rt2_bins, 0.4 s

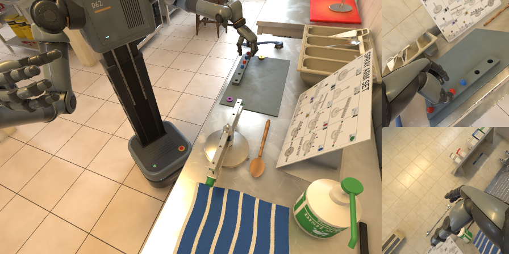R 546 -280 1349, 30 95 11, 93 -32 18, 96, tips 17 -13 122, 29 106 123, 6 107 125, -18 107 121. L 311 514 939, 3 -10 -99, -93 -36 1, 31, tips 17 -23 123, 26 -70 125, 6 -71 124, -13 -40 67. Base. Camera 955 -247 1529, -56 33 -76, 59 80 -9

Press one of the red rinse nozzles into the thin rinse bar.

0 128 128 128 128 128 128 0 128 128 128 128 128 128 128 128 128 128 128 128 127 129 119 129 128 128 171 128 128 128 128 128 128 128 128 128 128 128 128 128 128 128
